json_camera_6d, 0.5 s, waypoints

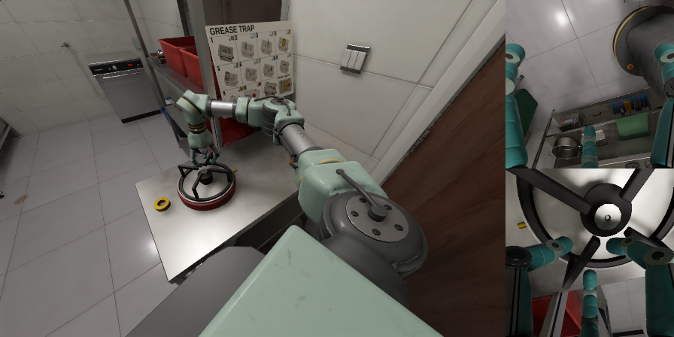R -197 -34 710, -1 71 70, -99 -11 10, 44, tips 0 -31 146, 25 15 146, -26 15 147. L -503 275 186, 0 71 70, 69 -51 52, 142, tips 0 82 147, 71 -41 147, -71 -41 147. Base. Head -47 45. Camera 599, 0 -71 -70
{"right": {"position": [-0.197, -0.034, 0.710], "rotation": [-0.149, 0.696, -0.703, -0.989, -0.111, 0.100], "gripper": 0.044, "thumb": [0.000, -0.031, 0.146], "index": [0.025, 0.015, 0.146], "middle": [-0.026, 0.015, 0.147]}, "left": {"position": [-0.503, 0.275, 0.186], "rotation": [-0.726, -0.485, 0.487, 0.687, -0.511, 0.516], "gripper": 0.142, "thumb": [0.000, 0.082, 0.147], "index": [0.071, -0.041, 0.147], "middle": [-0.071, -0.041, 0.147]}, "base": [0.000, 0.000, 0.000], "head": [-0.814, 0.779]}

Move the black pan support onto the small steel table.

{"right": {"position": [-0.197, -0.032, 0.711], "rotation": [-0.148, 0.697, -0.702, -0.989, -0.109, 0.101], "gripper": 0.028, "thumb": [0.000, -0.023, 0.146], "index": [0.019, 0.011, 0.146], "middle": [-0.018, 0.011, 0.147]}, "left": {"position": [-0.503, 0.275, 0.186], "rotation": [-0.727, -0.485, 0.486, 0.687, -0.511, 0.517], "gripper": 0.142, "thumb": [0.000, 0.082, 0.147], "index": [0.071, -0.041, 0.147], "middle": [-0.071, -0.041, 0.147]}, "base": [0.000, 0.000, 0.000], "head": [-0.812, 0.779]}
